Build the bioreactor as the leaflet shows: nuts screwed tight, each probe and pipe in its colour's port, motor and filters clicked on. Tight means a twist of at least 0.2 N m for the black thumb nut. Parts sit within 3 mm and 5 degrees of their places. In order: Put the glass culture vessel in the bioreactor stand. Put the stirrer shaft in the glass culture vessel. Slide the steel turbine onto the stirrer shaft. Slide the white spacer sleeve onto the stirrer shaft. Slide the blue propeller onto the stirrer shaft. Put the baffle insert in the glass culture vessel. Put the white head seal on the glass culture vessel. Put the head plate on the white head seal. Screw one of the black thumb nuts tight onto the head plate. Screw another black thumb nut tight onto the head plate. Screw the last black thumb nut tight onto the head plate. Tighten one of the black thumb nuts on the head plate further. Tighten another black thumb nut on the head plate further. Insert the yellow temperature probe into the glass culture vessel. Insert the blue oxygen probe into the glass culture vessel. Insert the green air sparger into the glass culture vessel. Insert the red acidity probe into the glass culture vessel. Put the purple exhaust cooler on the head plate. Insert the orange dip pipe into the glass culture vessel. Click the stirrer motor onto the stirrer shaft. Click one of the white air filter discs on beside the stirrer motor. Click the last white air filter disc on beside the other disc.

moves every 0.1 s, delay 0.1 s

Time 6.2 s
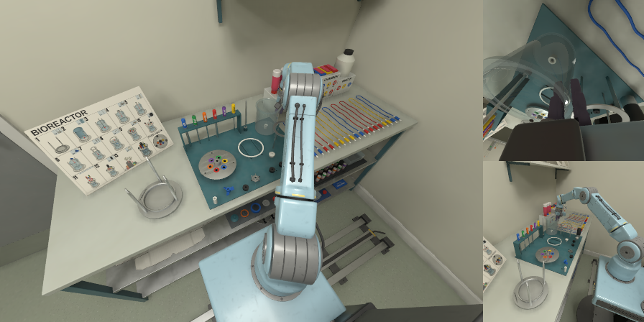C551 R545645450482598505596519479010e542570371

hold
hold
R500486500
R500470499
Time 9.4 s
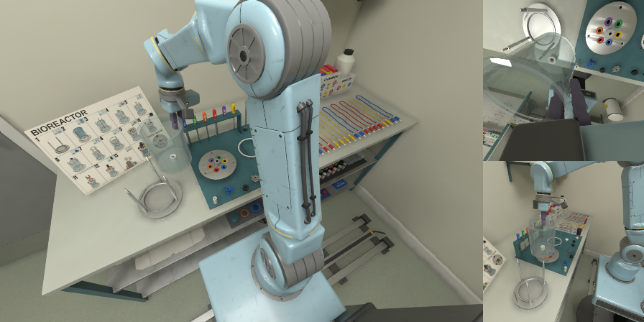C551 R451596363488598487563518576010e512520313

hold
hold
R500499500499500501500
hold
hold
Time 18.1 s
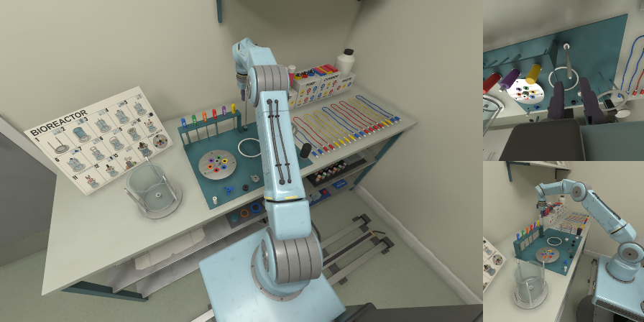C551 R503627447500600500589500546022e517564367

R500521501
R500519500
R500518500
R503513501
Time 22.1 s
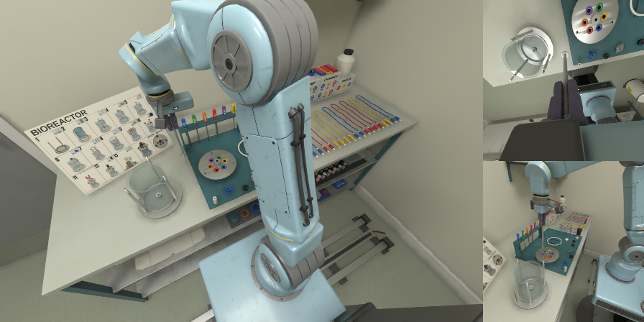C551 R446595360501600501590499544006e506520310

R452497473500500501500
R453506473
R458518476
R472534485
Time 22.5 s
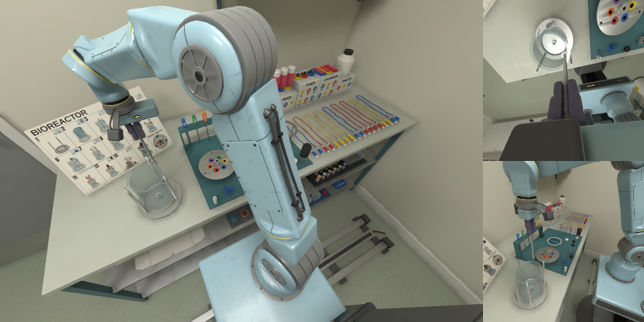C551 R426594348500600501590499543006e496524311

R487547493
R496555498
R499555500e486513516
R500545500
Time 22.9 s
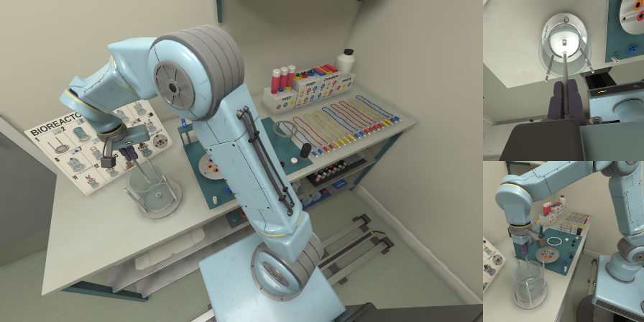C551 R418613343500600501590500543006e487529314

R501533500500501500500
R501519500
hold
hold
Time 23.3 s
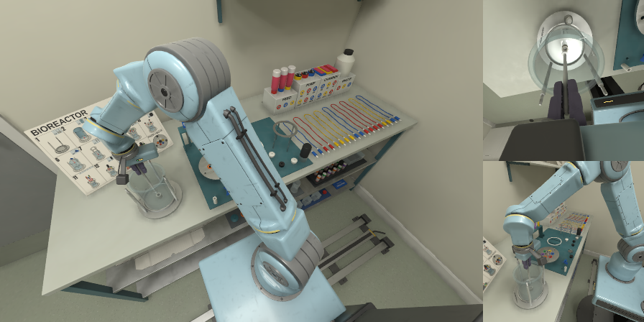C551 R418629343500600501591500543006e482534319

R500499500
hold
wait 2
R500506500
R500512501
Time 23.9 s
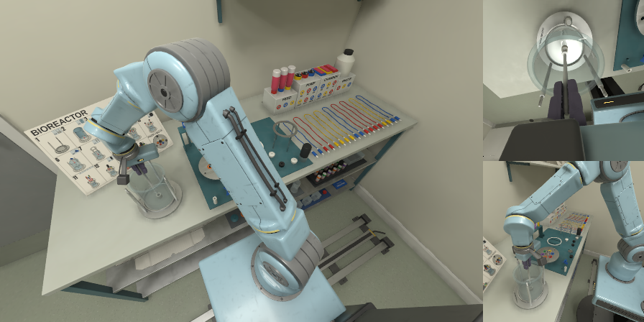C551 R418629344500600501591500543006e482534319

R500512501499499500500
R500508500
R500508500
R500508500
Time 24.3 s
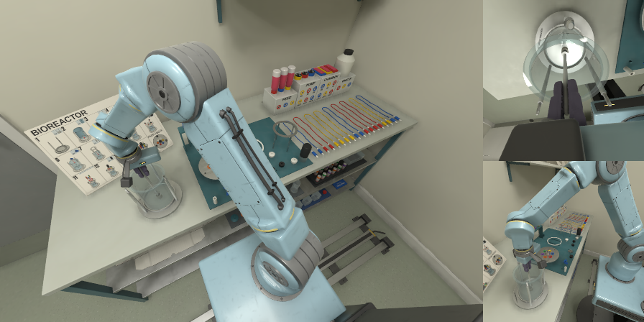C551 R418633344500600500590500543006e481535320

R499507500
R500506500
hold
R500501500
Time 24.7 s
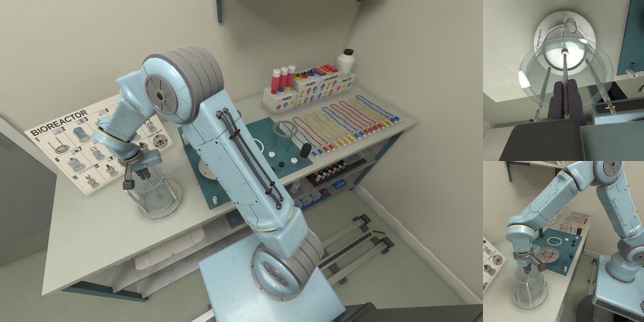C551 R418637344500600500590500543006e479537321

hold
hold
R500500500500500500511
hold
hold
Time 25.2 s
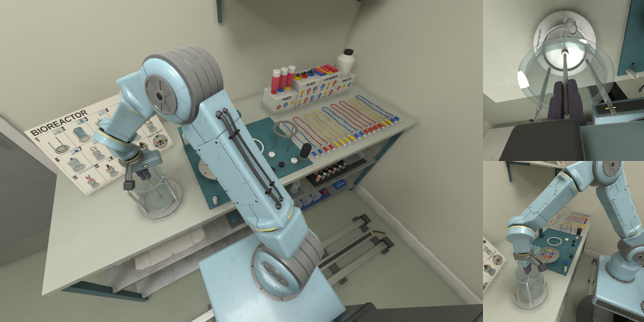C551 R418637344500600500590500543008e479537321

hold
hold
R498500499
R497500499
R498500499
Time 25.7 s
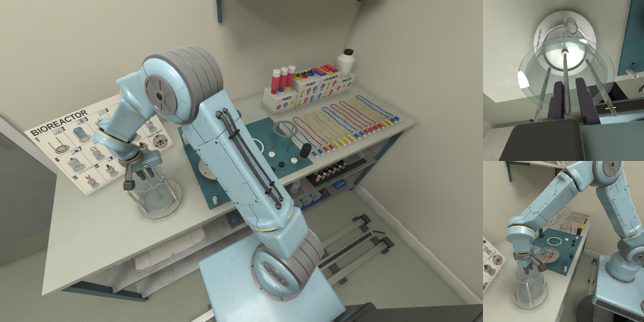C551 R417637344500600500590500543018e479537321

hold
hold
hold
hold
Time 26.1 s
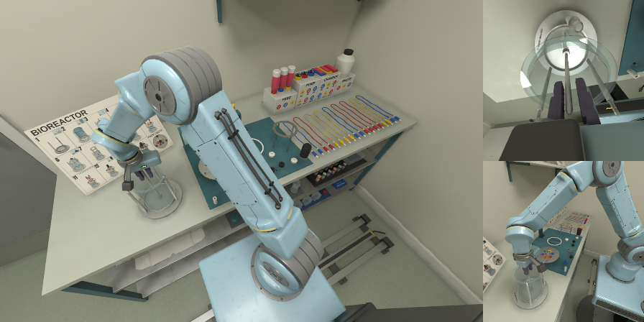C551 R417637343500600500590500543018e479537321

hold
R500486500
R501470500500500500540
R508458501500501500540
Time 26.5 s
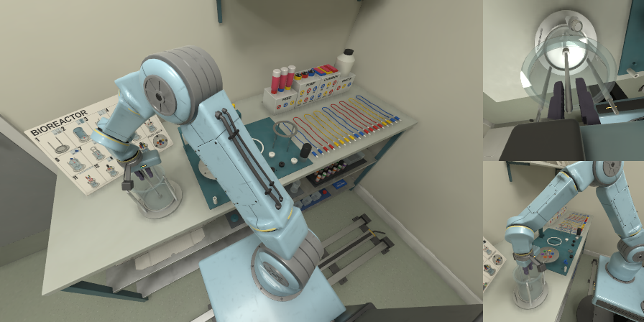C551 R417635343500600500590500543018e480536320

R517458504500501500540
R533477508500503500531
R546500510500506500500
R550515511500506500500
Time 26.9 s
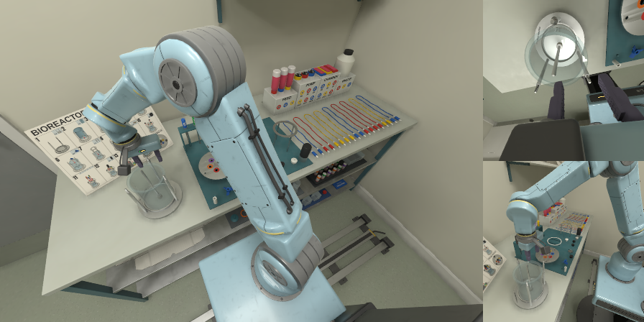C551 R425620345500600500591500541056e490528316

R550519511500505499500
R551522511500505499500
R549523511500505500500
R548526511500505500500
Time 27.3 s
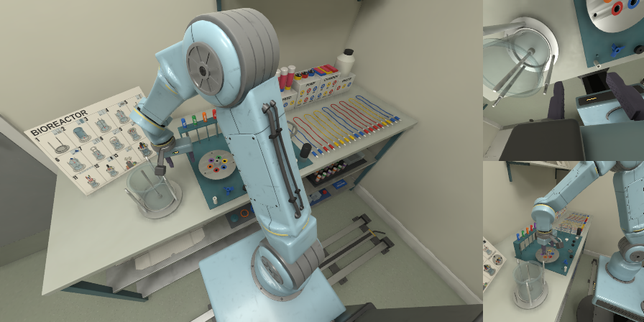C551 R447628350500600500594500533059e499524315

R546527511500505500500
R546528511500505500500
R547529510500505500500
R547529510500505499500
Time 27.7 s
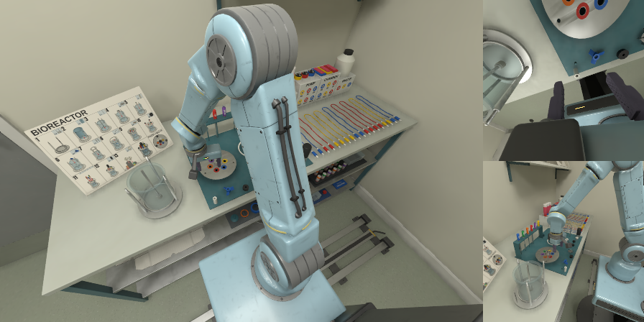C551 R467639355500600500597500526059e505525320

R547529511500505499500
R546528511500505500500
R546529510500505500500
R546529510500505500500
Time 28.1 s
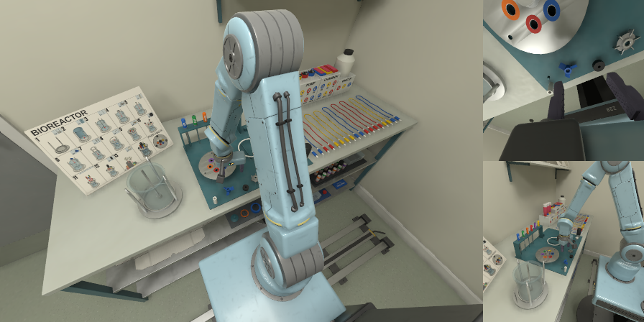C551 R488652360500600500598500518059e510528330

R545527510501504500500
R535521508501503500500
R525515505500503500500
R513508503
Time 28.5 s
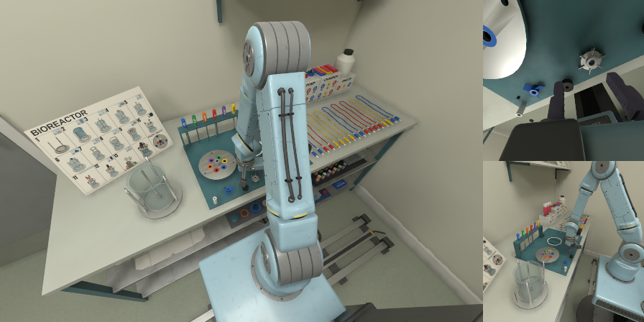C551 R506664364499600500599501512059e516534341

hold
hold
hold
hold
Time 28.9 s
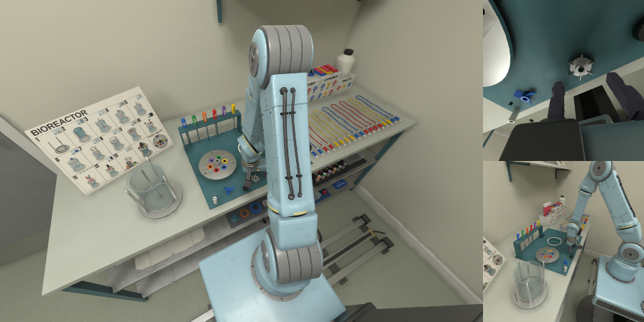C551 R509666365499600500599501511059e518536344

hold
hold
R500501500500496499500
R501502500500491499500
R501504500500486500500
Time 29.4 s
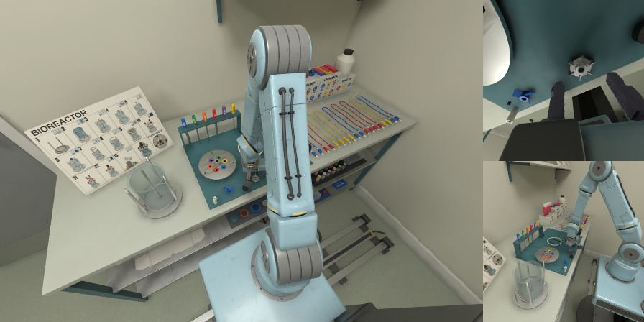C551 R509666365500600500599500515059e518536344

R501505499500483500500
R501505499500482500500
R501506499500484500500
R501510500500489500500
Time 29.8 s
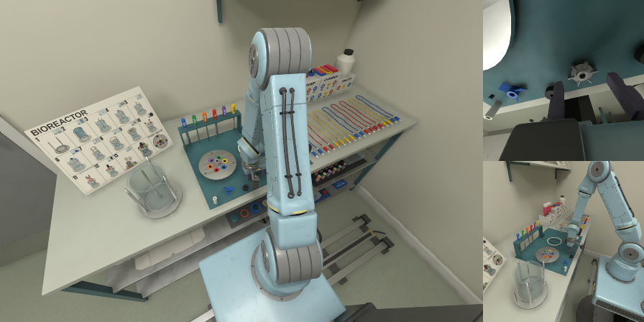C551 R510668365500600500592500539059e519537345

R501514500500495500500
R503513502
R505508503
R504503502
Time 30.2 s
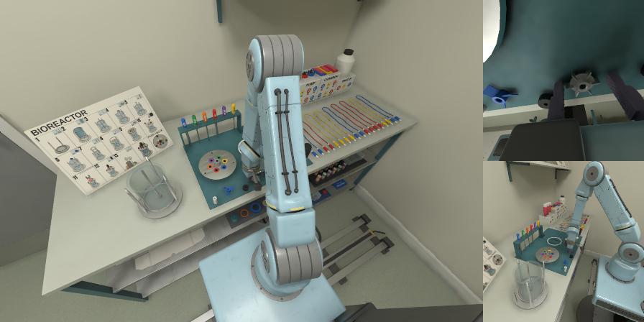C551 R511673365500600500589500546059e517541350

hold
hold
R500500500500500500460
R500500500500500500460
R500500500500500500460
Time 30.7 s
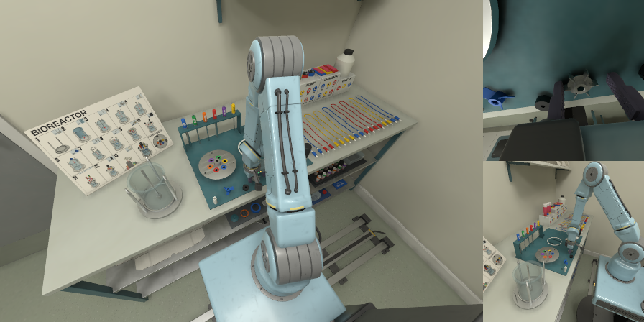C551 R512673366500600500589500546059e518542351

R500500500500500500460
R500500500500500500490
R500500500500500500490
R500500500500500500490
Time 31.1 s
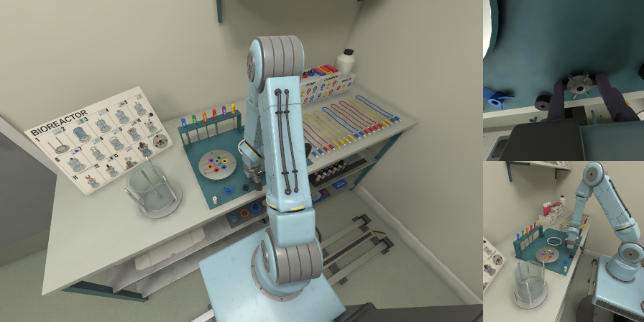C551 R512673366500600500589500546045e518542351

hold
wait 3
R498487500
R494473499
R480466495
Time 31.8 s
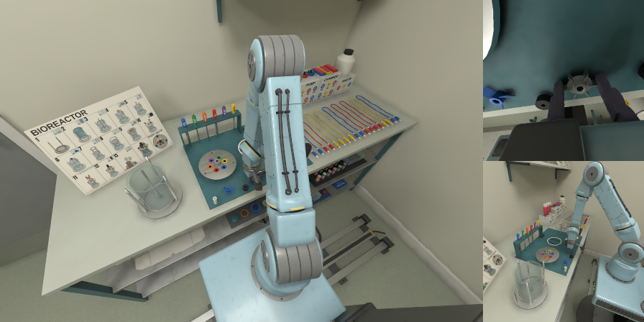C551 R511672365500600500589500545044e519540349

R465467492e493478470
R457468490e488481470
R456468489500500500500e486483471
R456470489e487486474
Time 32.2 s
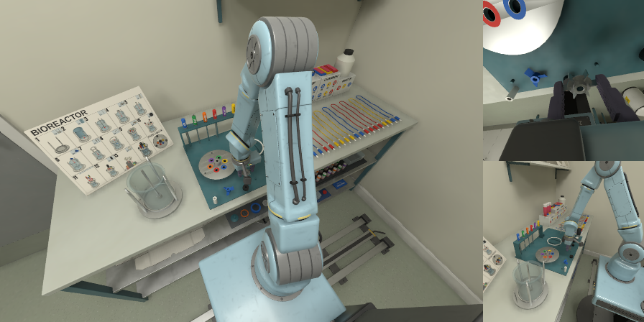C551 R498657363500600500589500545044e517530336

R456471490500501500500e489489477
R456471490
R455470490
R455470490
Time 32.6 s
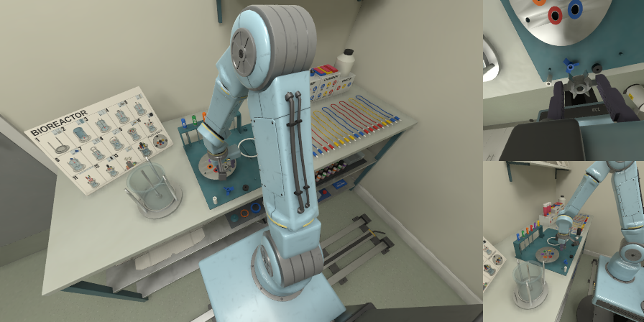C551 R479644358501600500590499545044e511525324

R455470490
R455470490500501500500
R455473490
R452476489
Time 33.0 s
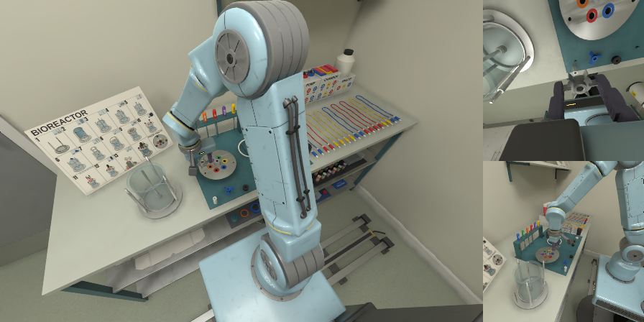C551 R460630353501600500590499544044e507523317

R450481488
R449488488
R448494489500501500500
R447498489
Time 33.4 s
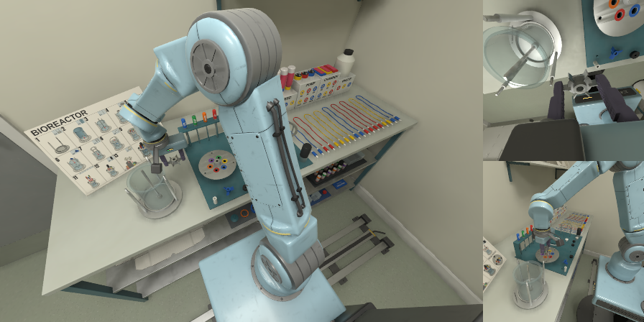C551 R438622348501600500590499544044e498525316

R449499489
R460500490
R472500493
R487500497
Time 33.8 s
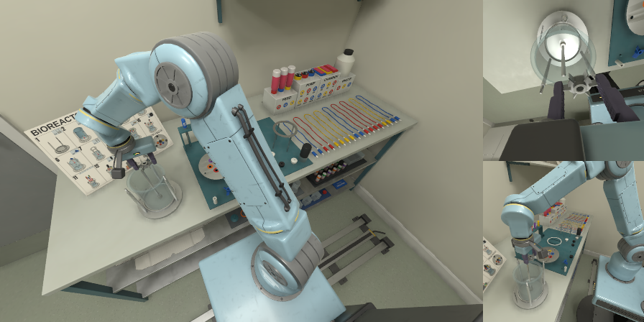C551 R417621343502600500590498543044e484532318

hold
hold
hold
R500500500
hold
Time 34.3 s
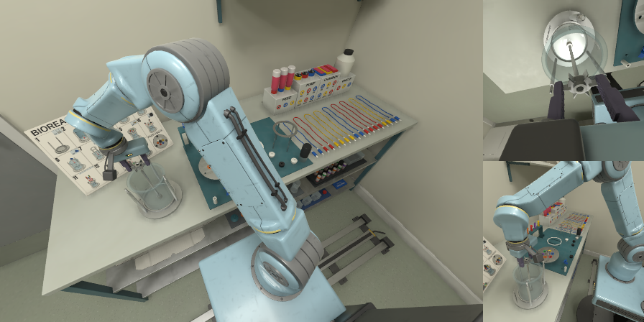C551 R414621342501600501590499543044e482533318

hold
R500506501499501501500
R500511501
R500511501
R500508500
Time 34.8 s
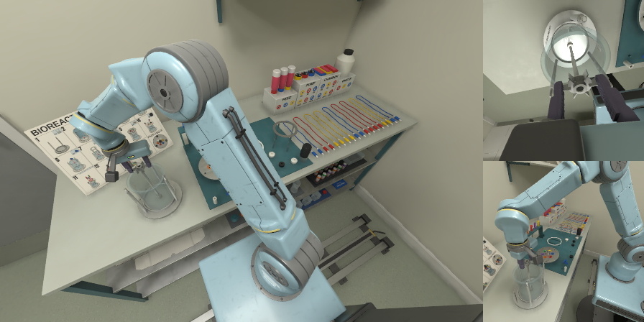C551 R414625342500600500591500542044e482534319

R500507500
R500507501
hold
R500501500
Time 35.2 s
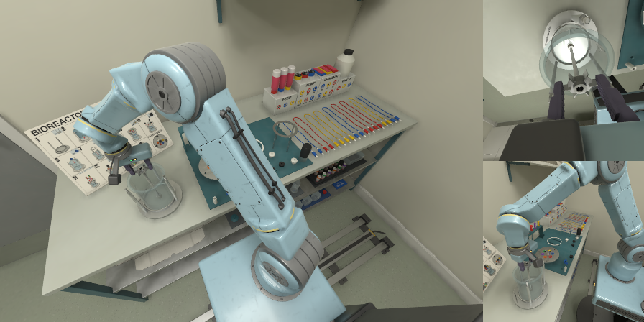C551 R413628342500600500591500542044e481535320

hold
hold
R500511500
R500522500
R500524500
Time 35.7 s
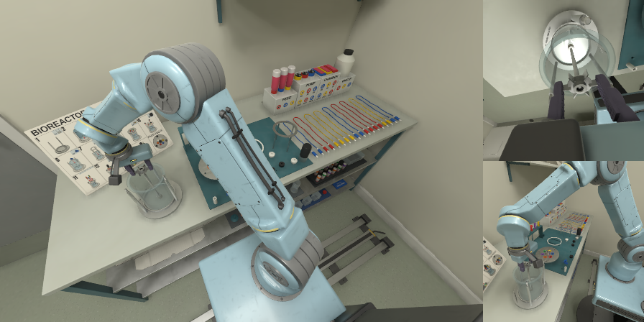C551 R413629342500600500591500542044e480536320

R500518500
R500514500
R500510500
hold
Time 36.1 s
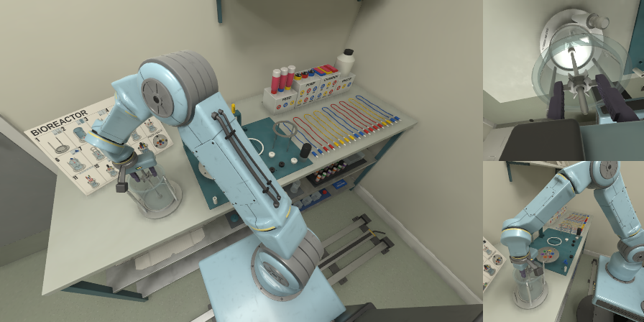C551 R413638342500600500591500542044e477539322

R500501500
hold
hold
R500500500500500500510
R500500500499500500509
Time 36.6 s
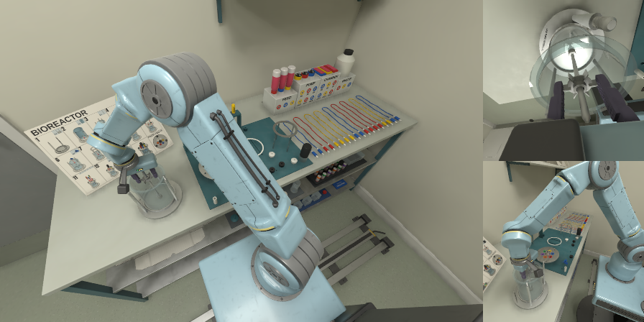C551 R413639342500600500591500542044e476540322

hold
hold
R499500499
R498500499
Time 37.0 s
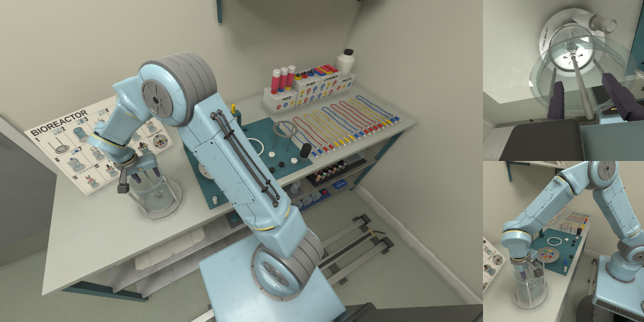C551 R413639342500600499591500542054e476540323

R498500499
hold
hold
hold
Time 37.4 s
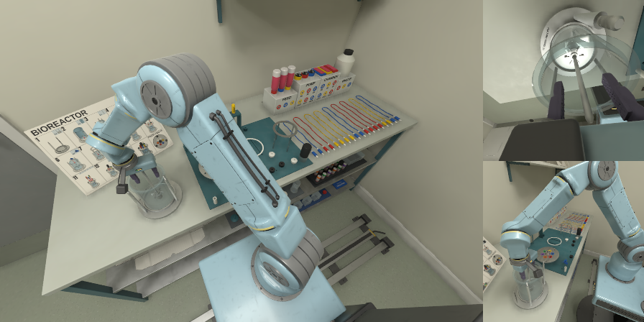C551 R413639342500600499591500542054e476540323

hold
hold
R500486500e507495499
R501471500e513489495
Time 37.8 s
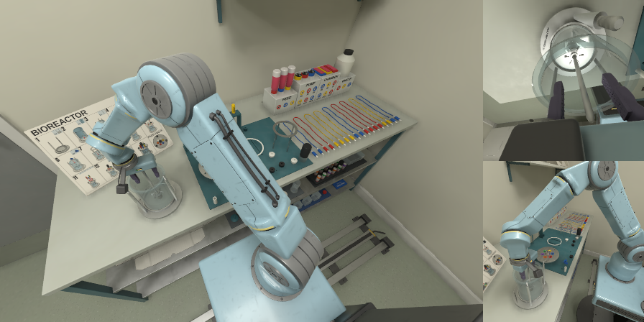C551 R413639342500600499591500542054e476540323

R503458499e517484490
R508454497500500500474
R525468494501499500500
R541488490
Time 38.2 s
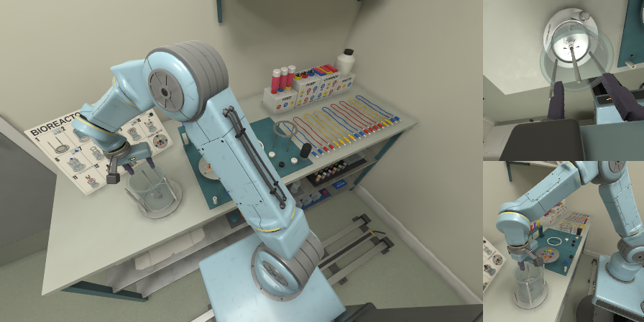C551 R414623341500600499591500542052e483533319

R548506488500499500500
R549516489
R548523491500499500500
R546528493
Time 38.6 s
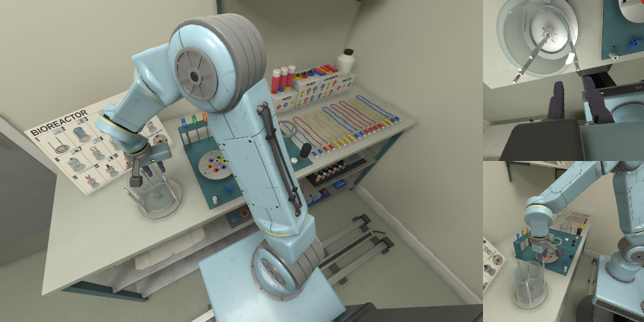C551 R434623337500600500590500543028e496525313

R543533496500499499500
R539536499
R538539501500499500500
R537539501
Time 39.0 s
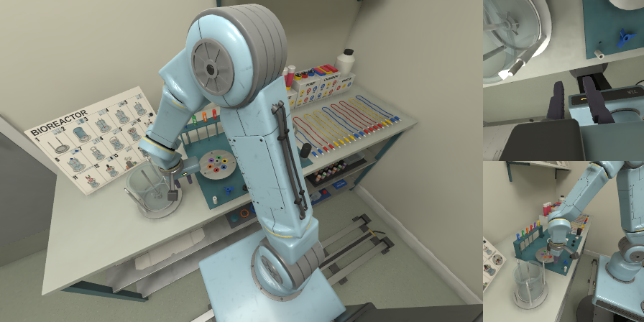C551 R453637335500600500590500545028e500523313

R537540501
R534538501
R527529501500499500500
R520520501
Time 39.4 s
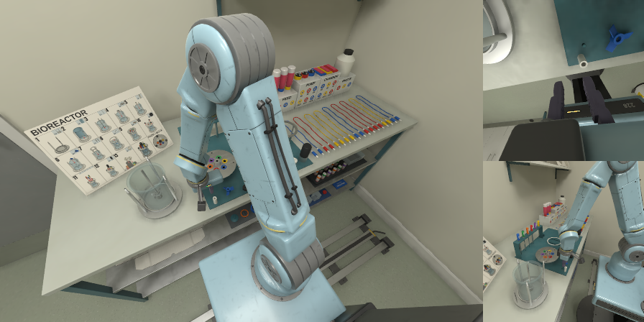C551 R468654336500600500589501545028e497528321

R510510501
hold
R500500500
hold
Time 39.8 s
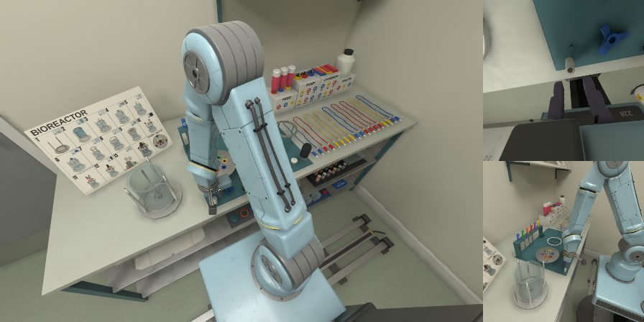C551 R474660336499600500589501546028e495530324

hold
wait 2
R498508504
R496515507501500499500
R497518506
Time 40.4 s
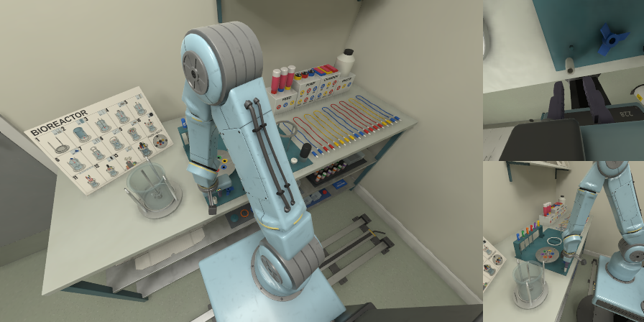C551 R473661337500600500589501546028e493531326

R499516502500500500500
R503512502
R505507503
hold
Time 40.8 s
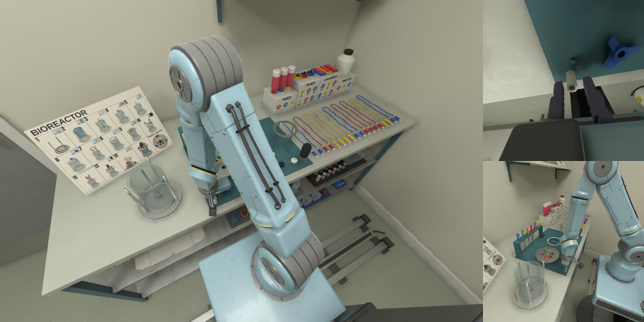C551 R473668339500600500589500546028e487537329

hold
R500500500500500500472
hold
hold
